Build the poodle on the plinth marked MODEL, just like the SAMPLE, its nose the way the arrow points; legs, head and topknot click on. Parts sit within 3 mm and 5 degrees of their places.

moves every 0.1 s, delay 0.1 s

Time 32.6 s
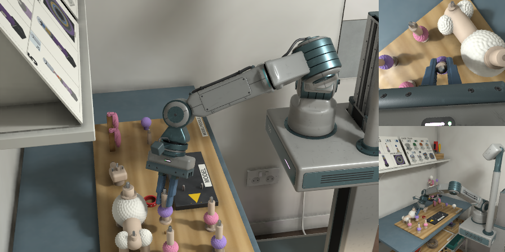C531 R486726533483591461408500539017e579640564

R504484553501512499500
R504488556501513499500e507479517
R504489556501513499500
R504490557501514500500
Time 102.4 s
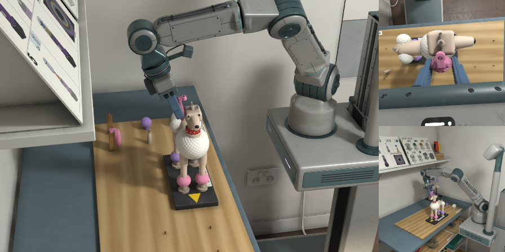C531 R494688572536593506520498402035e559626586

R502524500
R502511500
R501501501
hold
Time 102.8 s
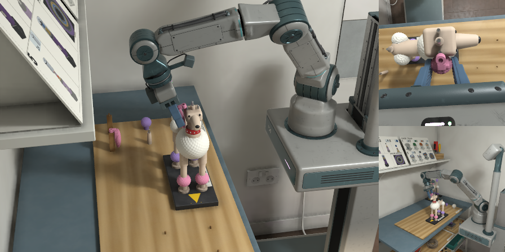C531 R495694572536593507520499402034e560627584

hold
hold
R500501500500500500521
hold
R499500500
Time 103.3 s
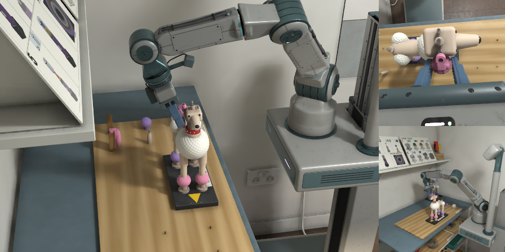C531 R495694572537593507520499402055e559628584

hold
hold
hold
hold
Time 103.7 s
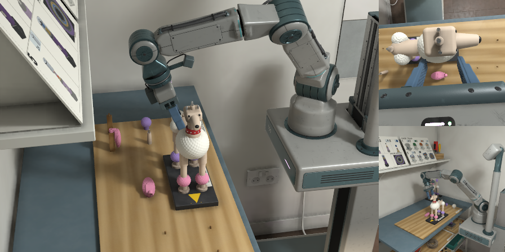C531 R495694572536593507520499402055e559628584

hold
R500500501
R499496501
R497484500500502501500
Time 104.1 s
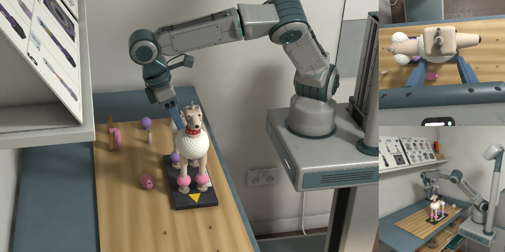C531 R495693572536593507520499402055e559628584

R494469500502506502500
R489457502505517505500
R484455507508528508500
R478465517509535510500e495498507
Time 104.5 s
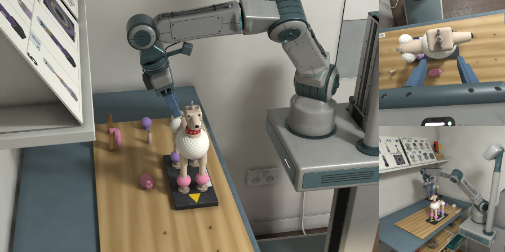C531 R491680572532595506503505400055e559627586

R474480526508537511500
R474499530507538511500
R478514530506538510500
R481521528505539510500
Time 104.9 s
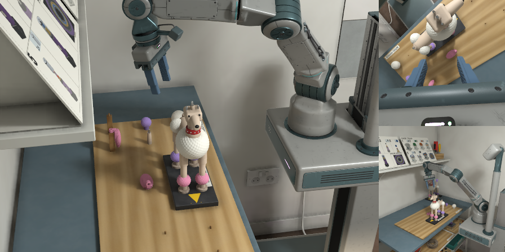C531 R480675584518598502444512418055e557627586

R482523527503539510500
R483524526502538510500
R484523525501538510500e500506492
R484523524500539509500e499507492
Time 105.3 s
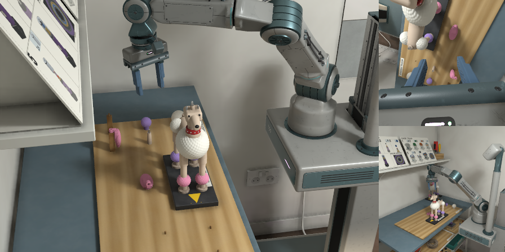C531 R472685595504600499407503462055e557630582

R484522524498539509500
R484523525497539509500
R484523525496539509500
R484523525495539508500
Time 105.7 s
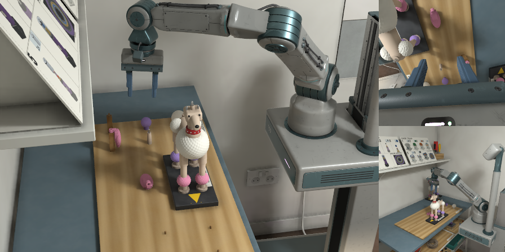C531 R466693604492600497401492512055e555635579

R483523526493538508500
R483524527492538508500
R482525528491538508500
R481527530489538508500
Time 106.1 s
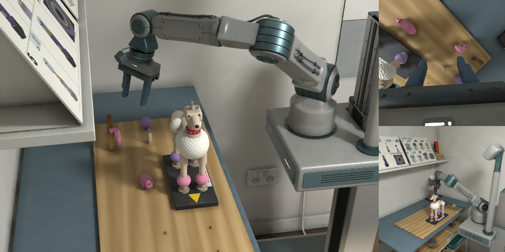C531 R459703615478597495425486564055e549641577

R480530529488536507500
R482535526488533506500
R484538519490528505500
R488534510493519504500
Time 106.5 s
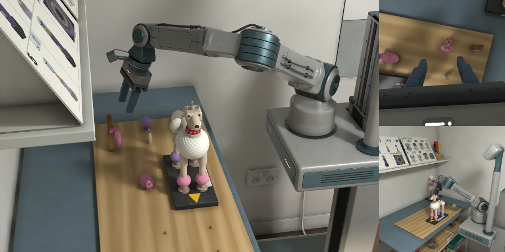C531 R451717626466594493467495594055e539648579

R493525503496510503500
R498513500498504501500
hold
hold
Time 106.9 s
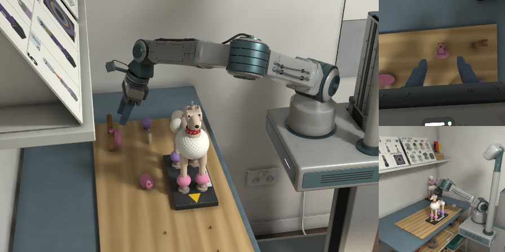C531 R448726628463593493481500598055e537651579

hold
Re503490506
Re505474517
Re506465526
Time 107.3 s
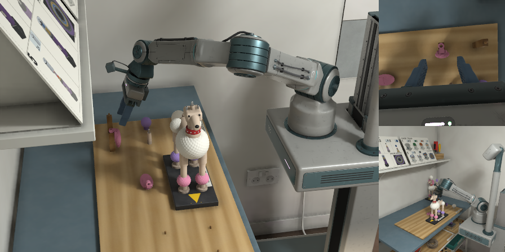C531 R448726628463593493481500598055e538646582

R500499500e506465529
Re506469531
Re505472531
Re504476531
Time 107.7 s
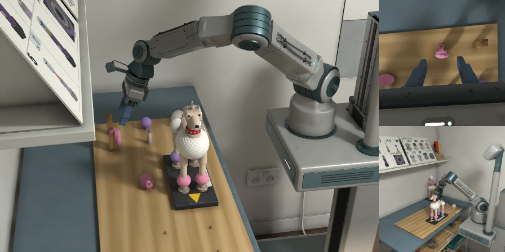C531 R448726628463593493481500598055e540633595

Re503479530
Re503482530
R499499500e502485529
Re502487528
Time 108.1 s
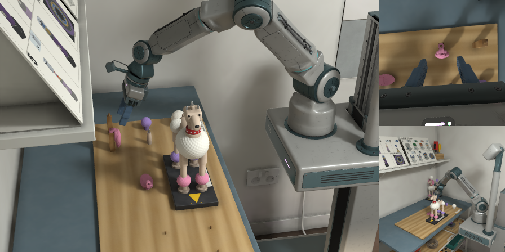C531 R448726628463593493481500598055e541625608

Re502490522
hold
hold
R500500500501499501500
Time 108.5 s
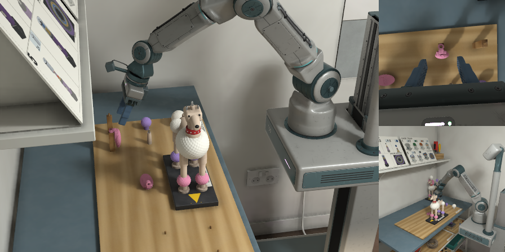C531 R448726628463593493481500598055e541623613

R500502500504492501500e499502497
R500505500507484501500e498504492
R499507499510475501500e496507489
R499507499512469502500e496508488
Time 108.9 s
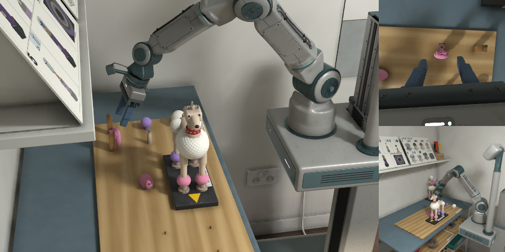C531 R448728628463593493460491591055e540624611

R500507500514466503500e496509486
R500507500515464503500e497510483
R500503499516464502500e498510481
R501499500516464502500e500510480
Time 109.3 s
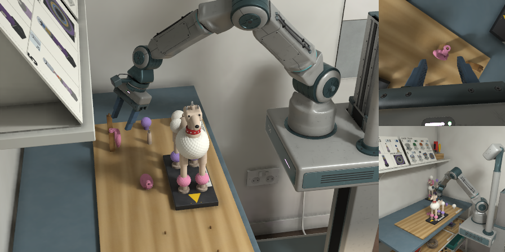C531 R448730628462592494422472556055e539628604

R502496500515463503500e501510479
R502495501515463503500e501513478
R500494500515463502500e501511481
R501495500515463502500e501505490
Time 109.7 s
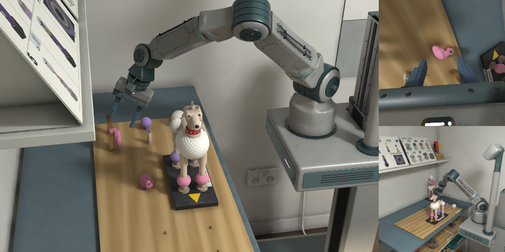C531 R448728627462592493408462494055e540633595

R501495500515463503500e502502494
R501495501515463503500e503499499
R501494500515463502500e503494505
R501494500515464502500e503495503
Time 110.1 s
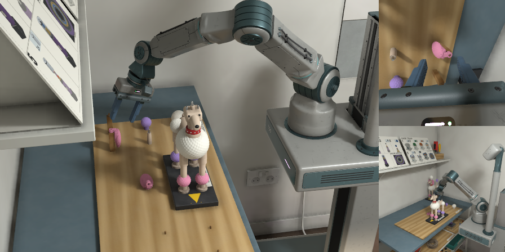C531 R449725628462592493428466440055e541632595

R501495501515464503500e502498500
R501496500515463503500
R501495500515463503500
R501495501515463503500e502498501
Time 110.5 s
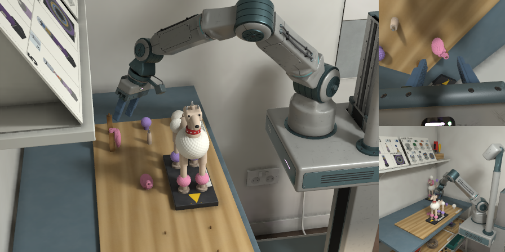C531 R449724628462592492465478409055e542630597

R501495500516463502500
R500496499516464502500
R501495501515464503500e502498500
R501495502515463503500e502498500
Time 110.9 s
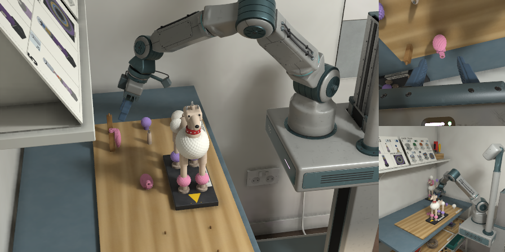C531 R450721628462592493524502403055e543629597

R501496499515463502500e502496504
R501495499515463502500e502498501
R501495501515464503500e502498501
R501496500515464503500e502495505
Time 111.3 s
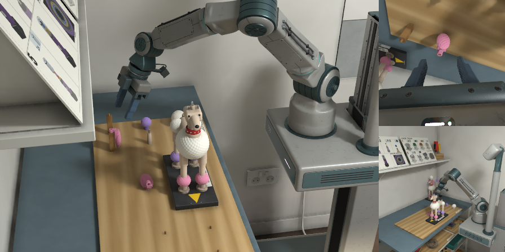C531 R450720628462592492565520427055e544628597

R501498501515463502500e501498502
R500499501515463502500
R499502499515463503500e498504496
R499504500515464503500
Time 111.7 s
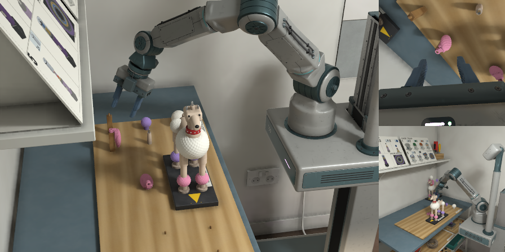C531 R450719628463593492591534476055e544628598

R499506500515464502500
R499505500515463502500
R499505501515463503500
R499505500514464503500
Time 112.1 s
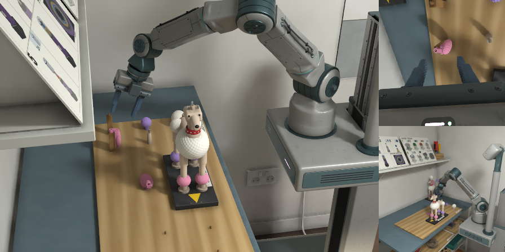C531 R449722628463593493584536540055e543627601

R499505500513467502500
R499505500512471502500e499491520
R500505500511472502500e501483541
R499500499510477501500e502484540
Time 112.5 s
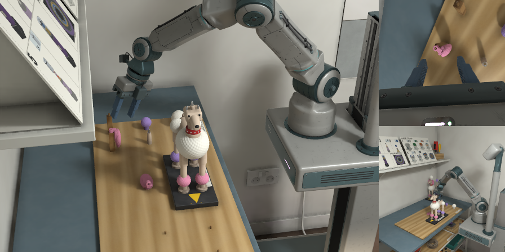C531 R449724628464593493557528577055e542623610

R499498500506488501500
R500499497
hold
R500500501500500500500
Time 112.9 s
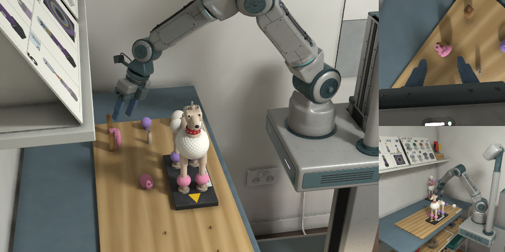C531 R449724627464593494552525581055e543621615

hold
R500499500500500500513
R501490499497506498500
R504478497493514497500e509499485
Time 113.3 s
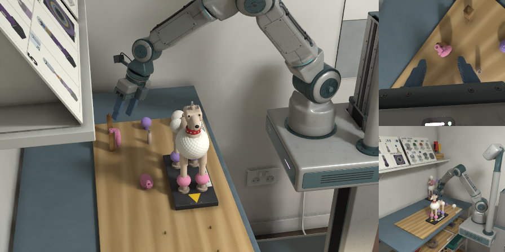C531 R449722627465593494555526579068e543621615

R509470492489523495500e514499473
R515469486486530494500e517501467
R518471482485534493500e519501469
R521475480485535492500e520499477
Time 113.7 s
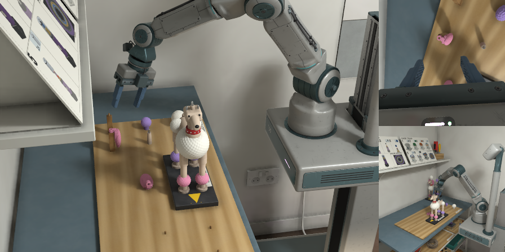C531 R456708621470595489586532539068e550621603

R521478480485536491500
R520480481485537490500
R519481482486537490500
R519482483487537490500
